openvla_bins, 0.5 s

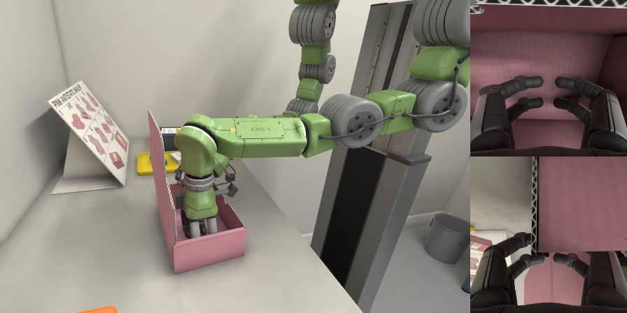R -147 81 677, -79 61 -10, 40 38 -83, 13, tips 19 -14 130, 18 15 130, -18 15 130, -18 -15 131. L -86 197 585, -7 92 39, 40 38 -83, 15, tips 19 16 128, 18 -15 128, -18 -15 128, -18 15 128. Base. Camera 410, 7 -92 -39

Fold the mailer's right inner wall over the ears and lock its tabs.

129 132 125 128 128 128 13 128 124 128 128 123 128 128 124 128 128 133 128 128 128 128 128 128 128 41 128 128 128 128 128 128 128 128 128 128 128 128 128 128 128
